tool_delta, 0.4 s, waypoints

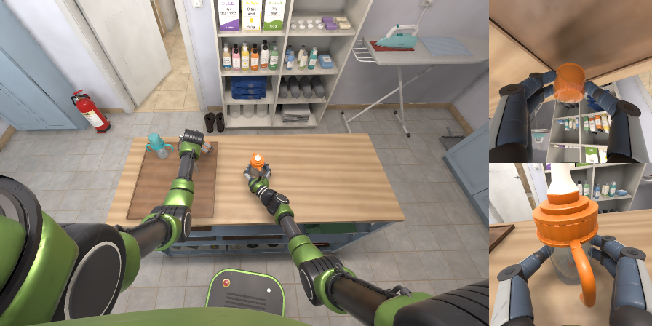R 61 860 527, -2 23 97, 100 0 2, 51, tips 0 -34 145, 12 33 146, -12 34 146. L -196 839 632, 27 90 33, -77 0 64, 40, tips 0 29 144, 12 -29 146, -12 -29 146. Base. Camera 907, 0 84 54, 100 0 0

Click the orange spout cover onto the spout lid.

R499501500500500500485t500524494i500480495m500479495 L434367453486503474485t500479494i500519495m500518495 B500500500
